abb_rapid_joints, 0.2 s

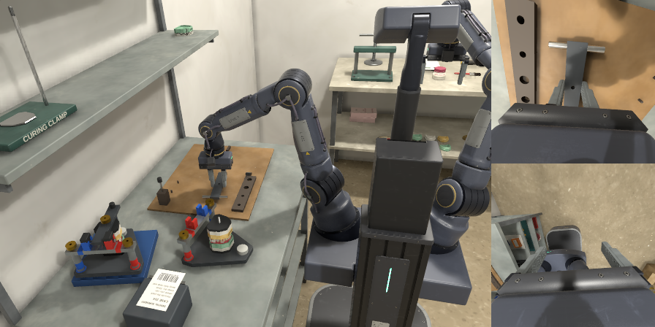R joints -27 19 4 55 -20 115 23, 418 -152 311, 0 0 -100, 0 -100 0, 110. L joints 59 -5 -26 103 -4 61 104, 73 566 37, 0 1 -100, -14 99 1, 31. Torso joints 353. Base. Camera -953 124 799, 81 26 -53, 27 -96 -7
T_ROB_R: MoveAbsJ [-26.8,18.9,3.8,55.0,-20.4,115.2,23.2], vmax, fine, tool0;
T_ROB_R: g_MoveTo 110.0;
T_ROB_L: MoveAbsJ [59.1,-5.4,-26.2,103.5,-4.5,61.0,104.0], vmax, fine, tool0;
T_ROB_L: g_MoveTo 31.4;
Set_torso [353.5];
Set_base [0.0,0.0,0.0];

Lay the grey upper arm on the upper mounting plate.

T_ROB_L: MoveAbsJ [58.9,-6.3,-25.8,102.3,-5.0,63.1,104.5], vmax, fine, tool0;
T_ROB_L: g_MoveTo 22.1;
